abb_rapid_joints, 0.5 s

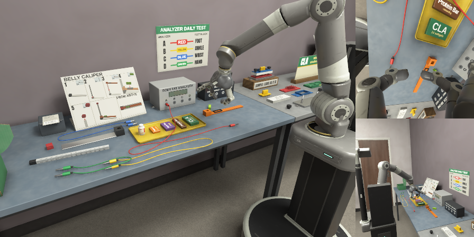R joints 30 11 -30 115 -25 53 11, 270 -453 149, -11 -27 -96, 24 -94 24, 26, tips 0 -26 158, 30 125 156, 0 24 160, -30 125 157. Torso joints 665. Base. Camera 1026 458 604, -44 -79 -43, -87 49 -1
MoveAbsJ [30.5,10.9,-29.9,115.3,-25.1,53.0,10.9], vmax, fine, tool0;
g_MoveTo 26.5;
Set_thumb [0.0,-26.0,157.8];
Set_index [30.3,124.9,156.3];
Set_middle [0.0,23.8,160.0];
Set_ring [-30.3,125.1,156.6];
Set_torso [665.5];
Set_base [0.0,0.0,0.0];

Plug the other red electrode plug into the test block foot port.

MoveAbsJ [22.7,25.1,-32.6,113.1,-34.0,69.6,32.1], vmax, fine, tool0;
g_MoveTo 26.6;
Set_thumb [0.0,-25.9,157.9];
Set_index [30.3,124.9,157.3];
Set_middle [0.0,23.6,159.7];
Set_ring [-30.3,125.4,156.8];
